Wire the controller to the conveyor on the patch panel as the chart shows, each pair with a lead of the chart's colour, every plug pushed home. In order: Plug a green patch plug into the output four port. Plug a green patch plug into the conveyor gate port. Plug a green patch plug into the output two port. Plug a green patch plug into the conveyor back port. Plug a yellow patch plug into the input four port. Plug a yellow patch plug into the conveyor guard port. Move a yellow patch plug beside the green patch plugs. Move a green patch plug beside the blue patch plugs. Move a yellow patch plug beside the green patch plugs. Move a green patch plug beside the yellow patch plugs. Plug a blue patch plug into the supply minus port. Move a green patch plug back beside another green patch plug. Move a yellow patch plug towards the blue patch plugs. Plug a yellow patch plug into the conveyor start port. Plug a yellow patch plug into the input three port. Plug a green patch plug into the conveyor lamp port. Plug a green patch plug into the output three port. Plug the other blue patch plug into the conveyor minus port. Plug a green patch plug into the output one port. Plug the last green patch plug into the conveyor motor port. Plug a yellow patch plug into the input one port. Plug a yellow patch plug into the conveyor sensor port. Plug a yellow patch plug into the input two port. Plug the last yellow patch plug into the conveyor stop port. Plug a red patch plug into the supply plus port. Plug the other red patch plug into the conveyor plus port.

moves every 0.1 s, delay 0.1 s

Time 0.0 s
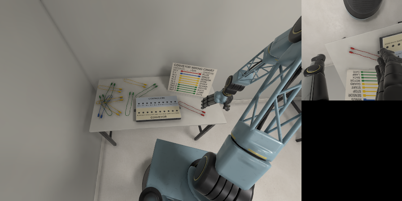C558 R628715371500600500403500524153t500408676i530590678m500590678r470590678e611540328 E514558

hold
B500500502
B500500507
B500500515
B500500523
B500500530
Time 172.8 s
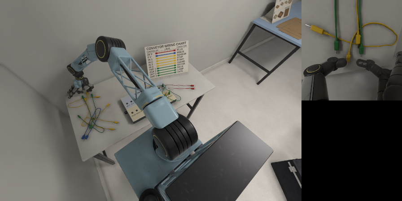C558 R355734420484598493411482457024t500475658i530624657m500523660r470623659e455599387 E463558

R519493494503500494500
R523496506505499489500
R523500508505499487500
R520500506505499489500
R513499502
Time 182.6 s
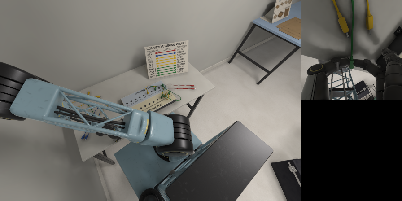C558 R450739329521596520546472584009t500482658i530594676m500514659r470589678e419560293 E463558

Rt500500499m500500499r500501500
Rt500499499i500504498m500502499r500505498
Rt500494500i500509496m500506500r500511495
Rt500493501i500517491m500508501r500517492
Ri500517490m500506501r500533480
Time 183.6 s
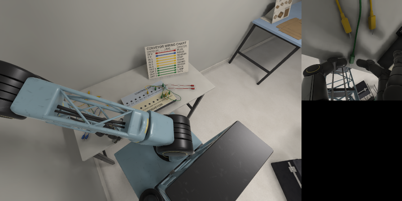C558 R450739328521596520546473584024t500475657i530623658m500522660r470595676e419560294 E463558

R504498506i500501499r500550455
R505498507501499499500r500551452
R506496508r500552449
R507493509501498499500r500553447
R508485509r500555444
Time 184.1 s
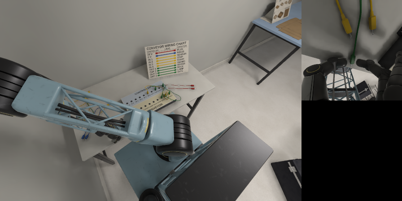C558 R450739328520596519547474584023t500475657i530624657m500522660r470597676e421559297 E463558

R508475509r500556442
R498468510502503500500r500556441
R483466510504510502500r500553447
R464474504505517505500r500498502
R455482500507521506500r500492509
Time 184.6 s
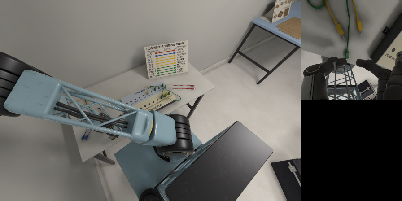C558 R445726330518596519557474578023t500476657i530625657m500522660r470637644e427548282 E463558

R454488501508522506500r500490511e499512436
R455491502508522506500
R455493503508523505500r500498502
R455495503509523504500
R454496503510523504500r500501499
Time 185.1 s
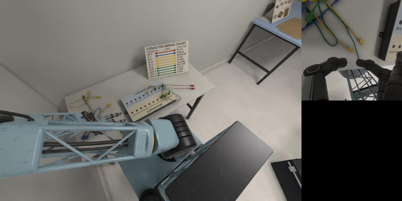C558 R421720332517595524586473544023t500475657i530625657m500522660r470624657e426559251 E463558

R454496502510523503500
R454497503510523502500
R454499503510523501500
R459500503509520501500
R469500503507516500500
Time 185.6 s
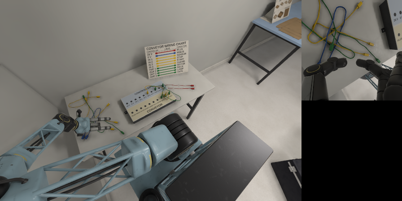C558 R398718333526591532596473500023t500475657i530625657m500522660r470624658e422585230 E463558

R481500503505510500500
R492501502502504500500
hold
R501500501
hold
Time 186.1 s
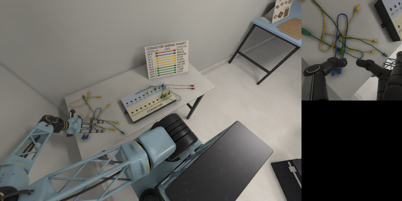C558 R391718334530589533595473487023t500475657i530625657m500522660r470623658e421592229 E463558

hold
R497499498496502502500
R493499496490504504500
R490500496484506507500
R489501495479508509500
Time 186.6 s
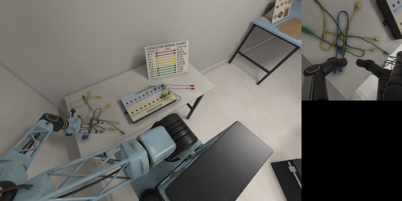C558 R389718332528593525596475486023t500475657i530625657m500522660r470623658e419584238 E463558

R488499494477508510500e491464563
R488498494476508511500e493469564
R488499494476507511500e495474566
R488502494476507511500e495481568
R488513495477506511500e493496566
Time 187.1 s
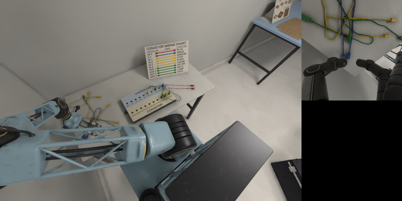C558 R382719328511598484597485480023t500475657i530625657m500522660r470623658e415570269 E463558

R488525495480505511500
R492531497487503507500
R497528499
R500518499
R501507500499500501500
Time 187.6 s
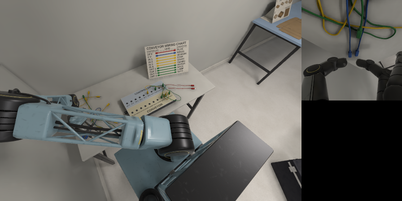C558 R378731326499592461597491477023t500475657i530625657m500522660r470623658e410577287 E463558

hold
hold
hold
R498503497495501501500
R497506494490501503500
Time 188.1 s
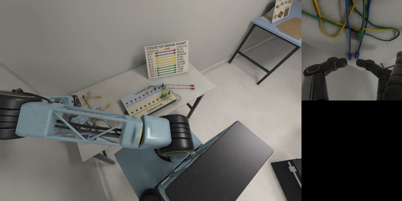C558 R378731326499592460597492477023t500475657i530625657m500522660r470623658e410577290 E463558

R496510492484501504500e495517535
R495511490480501505500e495524543
R495510491481502505500
R496508494485502504500
R498506496
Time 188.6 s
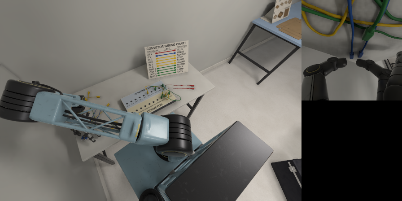C558 R376736320492577436597491477023t500475657i530625657m500522660r470623658e409587307 E463558

R498507498497500501500
R494505501
R489504503499501500500
R480503505500508500500
R474502506500515501500e500502504
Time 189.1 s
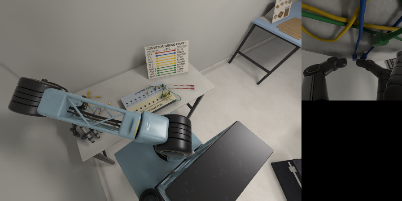C558 R372739320490573433597491476023t500476657i530625657m500522660r470623658e408591310 E463558

R485501504500512501500
R501503501
R506504499
R503504500t500501501m500498500r500501499
R501505500t500505501m500495500
